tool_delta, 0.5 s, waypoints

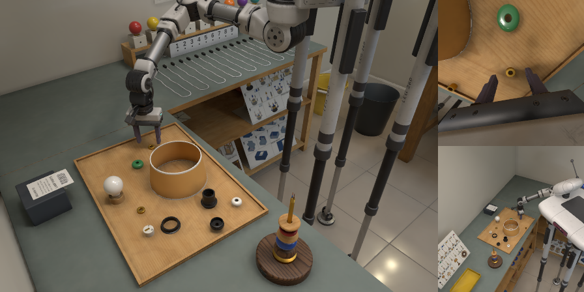R -265 713 961, -1 100 -1, -100 -1 9, 59. Base. Camera 762, -2 61 79, 100 3 0

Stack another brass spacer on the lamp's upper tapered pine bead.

R500498524500500500479 B500500500
